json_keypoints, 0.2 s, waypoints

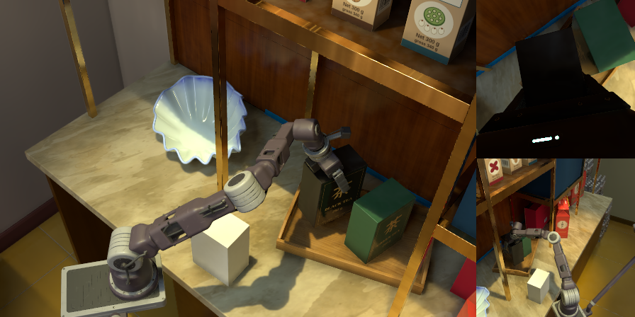R 693 169 1070, 42 13 -90, 28 -96 0, 90. Camera 220 -815 2263, 13 67 -73, 98 -20 0
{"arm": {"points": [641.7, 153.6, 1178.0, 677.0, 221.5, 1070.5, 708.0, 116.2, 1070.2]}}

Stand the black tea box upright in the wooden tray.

{"arm": {"points": [657.2, 155.4, 1156.5, 690.1, 222.5, 1049.2, 725.6, 124.7, 1049.4]}}
